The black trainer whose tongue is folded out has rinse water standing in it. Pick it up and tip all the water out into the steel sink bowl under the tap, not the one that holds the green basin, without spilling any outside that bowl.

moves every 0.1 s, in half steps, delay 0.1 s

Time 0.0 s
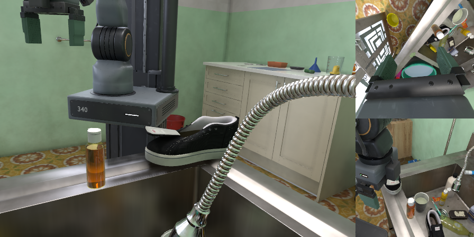C516 R435504396501600500598499479094e442425475

hold
R518504506500490500500
R545512515500474500500
R577520523500456500500
R601526530500442500500
R613530535500434500500
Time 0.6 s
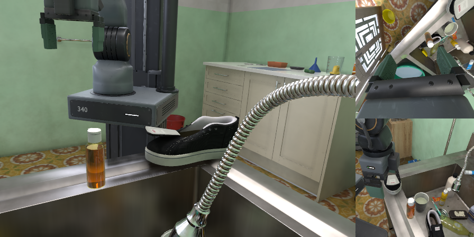C516 R451508400500600500600500509094e444425478

R617534537500432500500
R617536537502432499500
R616538536502432499500
R612540534500432497500
R609542533500432497500
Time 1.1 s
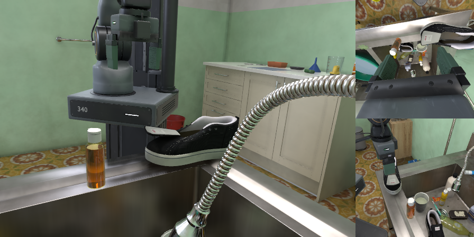C516 R482518411500600500575500566094e447425475

R606542533502434499500
R601542530500434500500
R592544529499432498500
R587546528500432497500
R577546523502432499500
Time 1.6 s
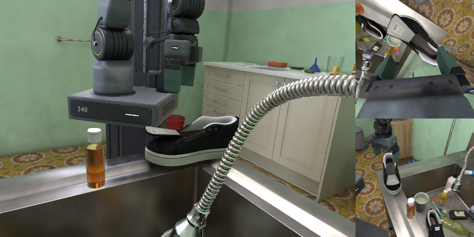C516 R510531420500600500515500599094e460428467

R569546519500432500500
R557544516500436500500
R541538513502446499500
R526528507500460497500
R515518503499474498500
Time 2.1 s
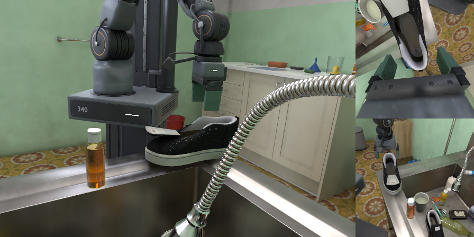C516 R521541424500600500467500594094e471433462

R507508502500486500500
hold
hold
R500502497
R501520492500496500500
R500540487500494500500
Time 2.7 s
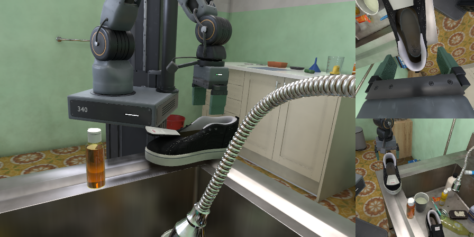C516 R522542423500600500463500593094e473434460

R500556490
R499566496
R499566498
R500558500
R500542500
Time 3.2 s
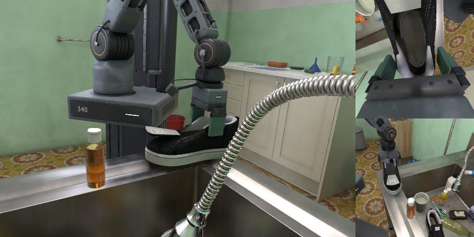C516 R522558422499600500461499592094e482442453

R500524500
R500510500
hold
R500500500
R500500500499500498460
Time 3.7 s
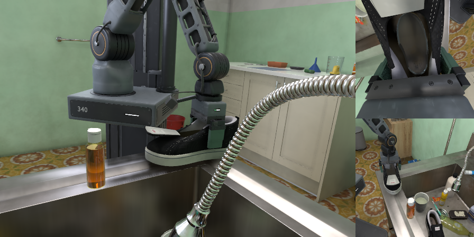C516 R522563422499600500461500592094e483444452

R500500500500500500460
R498498501500500500460
hold
R500500500500500500460
R502500499500498500490
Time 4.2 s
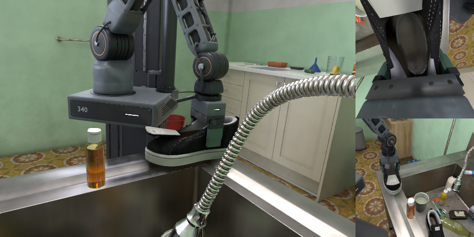C516 R522563422500600500461500592082e483443452

R500498500500498500490
R500486500500500500490
R500472500
R500454500
R499444498
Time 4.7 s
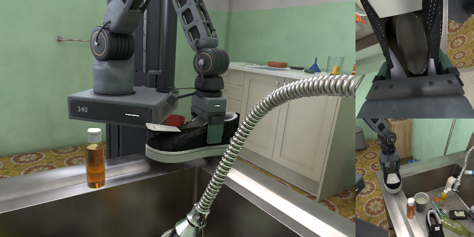C516 R522558422500600500460500592082e480441454

R499460498
R500482500
hold
hold
hold
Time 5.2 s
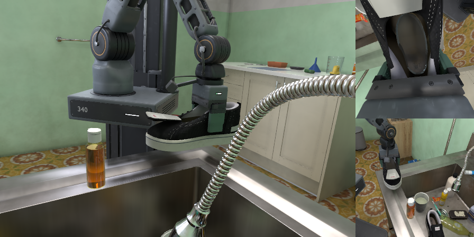C516 R522553422500600500460500592082e478438456

hold
R490496478500494500500
R478494451500488500500
R467492427501482502500
R458492413498478501500
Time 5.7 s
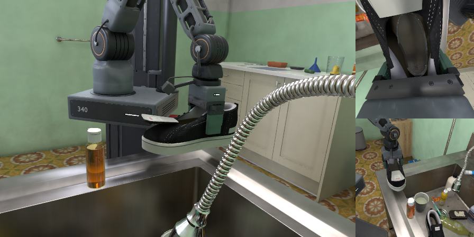C516 R518552412500600501453499588082e476439451

R449496408498476501500
R445498409500474500500
R442500411500474500500
R440502412498474501500
R438504414498476501500
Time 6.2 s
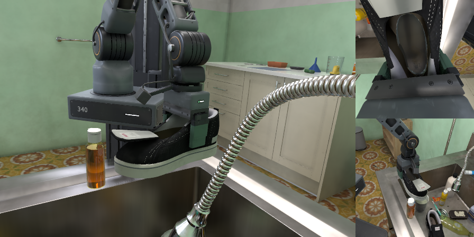C516 R503553388500600501433500574082e470444439

R437506415498476501500
R432506416497478503500
R432504416495480504500
R435498419489482509500
R439490424480486513500
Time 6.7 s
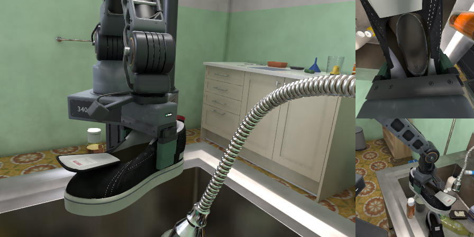C516 R486555364497600497419500559082e464451428

R446482433475490517500
R455480444472492520500
R464478452471492518500
R470478463473494517500
R481478477471498518500
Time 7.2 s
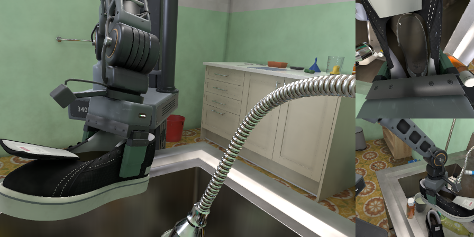C516 R474551350483595473415499552082e461451427

R494478489469498519500
R504476502468498518500
R506478508468500518500
R509480511468500518500
R510482510471500518500
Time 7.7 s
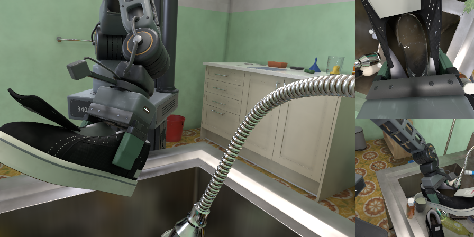C516 R473546349467578447415500552081e465448432

R508484509473500517500
R508484509473500517500
R507486512471500518500
R510488515471500518500
R511486517473498517500
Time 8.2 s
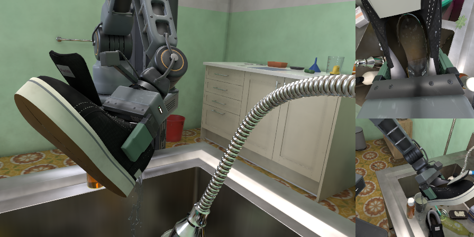C516 R476542353455552427415500552081e471449434

R512484518473498517500
R513484523473500517500
R516484526473500517500
R516486526473500517500
R516486526471500518500
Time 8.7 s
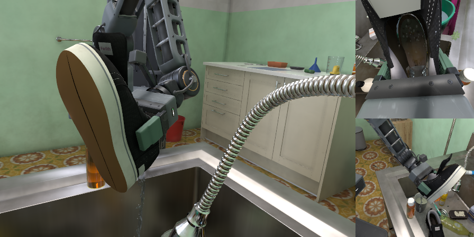C516 R479538358450527418414500552081e478452435

R517488527473500517500
R518490526473500517500
R516492526473500517500
R514492524471500518500
R513494523471500518500
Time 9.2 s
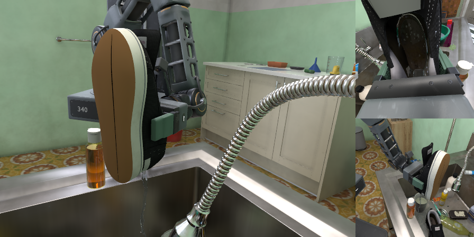C516 R484536365448496414414500552081e486460434

R512496521473500517500
R511498517477500513500
R507496512485500510500
R502498506
R500498500497500503500
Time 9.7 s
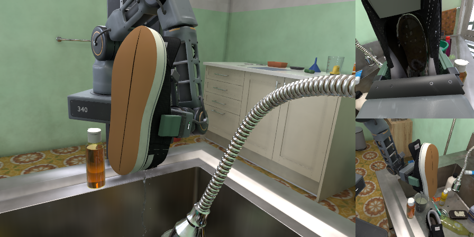C516 R486535369450476417414500552081e491467432

hold
hold
R498498501
hold
hold
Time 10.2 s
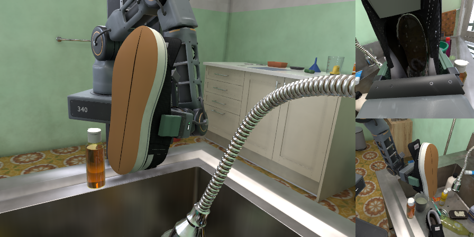C516 R486535369450476417414500552081e491468432

hold
R495498494508502494500
R493496488520504487500
R492492486531504481500
R494494489535506477500
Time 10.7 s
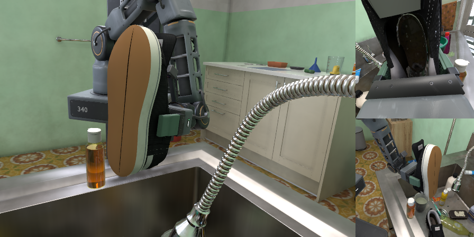C516 R485535367447492416415500553081e488461434

R498496494538508474500
R501498502538508474500
R508500509537510473500
R511502517536510474500
R517504525534510472500
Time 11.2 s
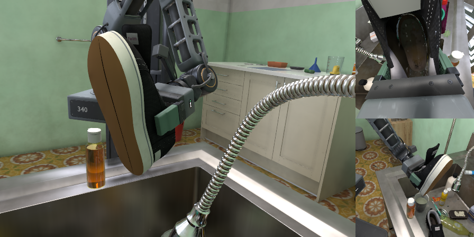C516 R486536369444540427421500561081e481448442

R519506531534512472500
R524508537533514471500
R528510544532514469500
R531514552532514469500
R535516557532516469500
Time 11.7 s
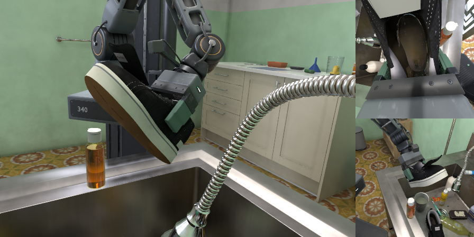C516 R493539380452572450428500570081e476442448

R539516561529516469500
R541518567527516470500
R545520572526518469500
R547524575526520469500
R550526578523518468500
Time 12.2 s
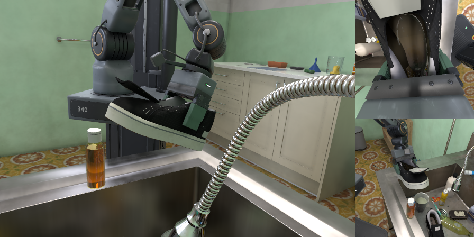C516 R506545400474595481442500582081e475439452

R553528578520518471500
R554532580519520472500
R554538577517520473500
R547542568514520476500
R537544552509518483500
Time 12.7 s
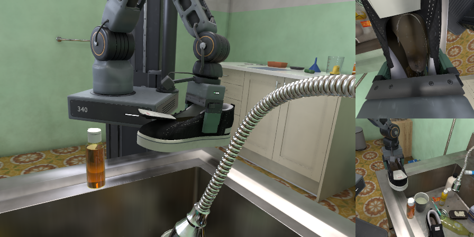C516 R519554418496600497456501590081e478439454

R521542529505510491500
R504538512
R497528503
R497516500
R497506500
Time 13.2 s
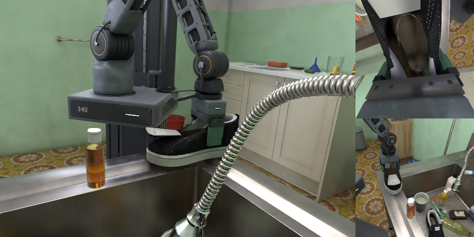C516 R522562421499600500460500592081e483443452

R498504501500500500500
R498502501
hold
R498502501502500499513
hold
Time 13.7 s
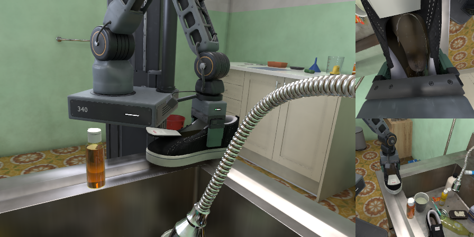C516 R522563422499600500460500592081e483444452

R500502500
hold
R500500500500500497500
hold
R499494498
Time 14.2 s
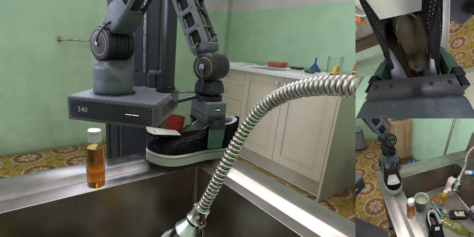C516 R522563422500600500460500592094e483444452

R499470498
R500442500
R498414501
R500396500
R500392500
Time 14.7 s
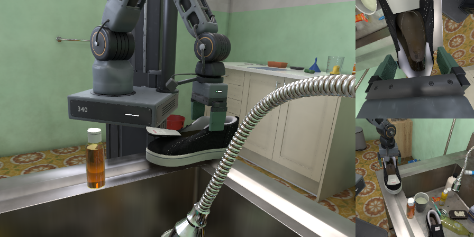C516 R522545422500600500460500592094e474435459

R500402500
R500440500
R500480500
hold
hold
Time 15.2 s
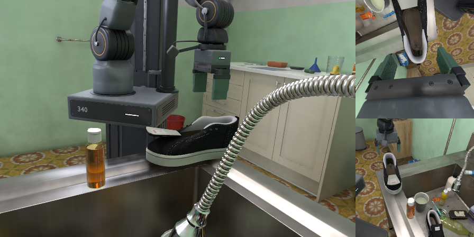C516 R522532422500600500460500592094e468431464

hold
hold
hold
hold
hold
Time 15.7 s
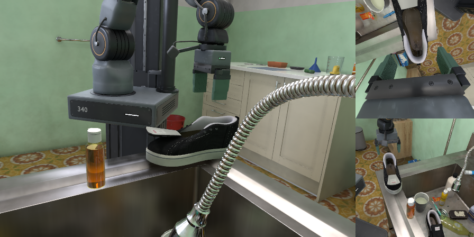C516 R522532422500600500460500592094e468431464

hold
hold
hold
hold
hold
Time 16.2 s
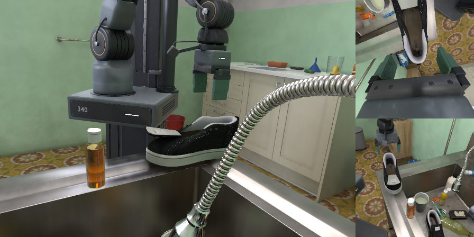C516 R522532422500600500460500592094e468431464

hold
hold
hold
hold
hold
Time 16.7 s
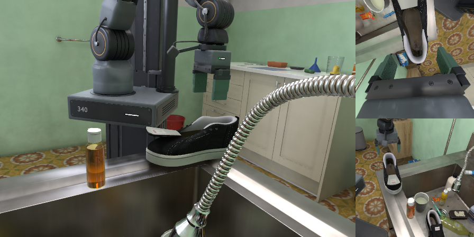C516 R522532422500600500460500592094e468431464

done
